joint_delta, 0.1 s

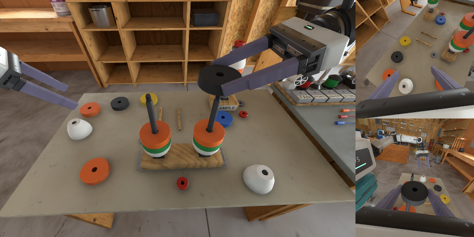R joints 63 51 -33 106 -55 78 -38, 422 -96 338, -2 90 -43, 100 2 1, 88. L joints -33 109 38 98 -57 64 -33, 502 348 225, 34 -39 -85, -75 -66 0, 110. Torso joints 280. Base. Head 0 46. Camera 150 0 490, 69 0 -72, 0 -100 0

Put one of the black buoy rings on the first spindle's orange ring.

R483511512511527512484488 L500500500501500500500500
